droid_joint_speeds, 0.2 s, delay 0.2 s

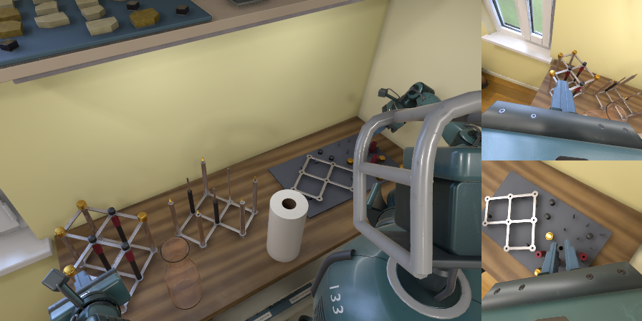R joints 118 111 -115 53 -68 77 -77, 225 -752 133, 50 15 -85, 28 -96 0, 13. L joints 87 67 -81 124 50 -50 -129, 537 205 317, 82 -30 -49, -34 -94 1, 0. Torso joints 325. Base. Camera 123 308 906, 38 -62 -69, -85 -52 -1

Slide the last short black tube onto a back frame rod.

[-0.01, 0.06, 0.26, 0.74, -0.17, 0.16, 0.45, 0.93, 0.00, 0.00, 0.00, 0.00, 0.01, 0.00, 0.00, 1.00, -0.002, 0.000, 0.000, 0.00]
